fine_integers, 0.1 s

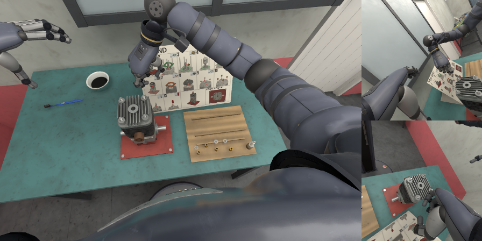R 498 -30 287, 14 -18 -97, -36 91 -22, 15, tips 17 26 107, 17 68 108, 7 43 74, -10 40 66, -21 39 59. L 500 201 423, 21 -37 -91, -45 79 -42, 96, tips 15 23 117, 21 -116 117, 4 -117 119, -12 -118 115, -28 -114 94. Base. Head -16 63. Camera 111 -17 732, 43 -12 -89, -27 -96 0
49783,-3001,28749,-5737,29641,-3059,1455,1713,2617,10676,1738,6829,10803,656,4314,7394,-975,4028,6595,-2146,3885,5915,50020,20139,42301,-7676,28639,-6336,9600,1519,2326,11704,2095,-11624,11747,396,-11730,11861,-1203,-11767,11459,-2804,-11439,9450,0,0,0,-2770,11019

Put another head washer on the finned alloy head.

48743,-7376,26155,-9444,28461,-3754,1468,1721,2598,10677,1740,6833,10799,655,4363,7380,-976,4030,6610,-2126,3886,5918,50012,20151,42306,-7676,28638,-6328,9600,1574,2321,11687,2091,-11621,11750,396,-11724,11860,-1200,-11769,11455,-2857,-11484,9452,1,0,-2,-2784,11020
